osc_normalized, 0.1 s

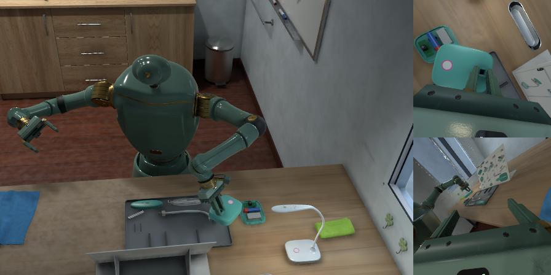R 405 -424 193, 52 85 -7, 77 -50 -40, 110. L 608 359 116, 23 44 -87, 90 -44 2, 18. Base. Camera 1839 398 1494, -77 -7 -63, -13 99 5

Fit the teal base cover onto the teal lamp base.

[0.000, 0.000, 0.000, 0.000, 0.000, 0.000, -1.00, -0.051, 0.098, 0.001, 0.003, -0.004, 0.157, 0.86, 0.000, 0.000, 0.000]
